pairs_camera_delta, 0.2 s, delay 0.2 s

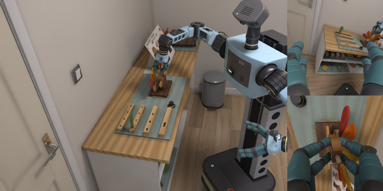R 107 -170 1747, -12 74 66, -96 -26 11, 9, tips 19 -13 130, 19 12 131, -19 12 131, -19 -14 130. L 415 177 1063, -81 -4 59, 38 -80 46, 112, tips 19 66 131, 19 -66 131, -19 -66 131, -19 66 131. Base. Camera 1125, -10 -81 -58

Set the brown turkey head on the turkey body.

R: position x=+24 y=-37 z=+76 rotation rx=+0.4 ry=+1.3 rz=-1.0 grip=-9 thumb thumb_x=+0 thumb_y=+28 thumb_z=-17 index index_x=+0 index_y=-42 index_z=-33 middle middle_x=+0 middle_y=-41 middle_z=-33 ring ring_x=+0 ring_y=+40 ring_z=-30 | L: position x=+0 y=+0 z=+0 rotation rx=+0.0 ry=+0.0 rz=+0.0 | base forward=+0 left=+0 turn_left=+0.0
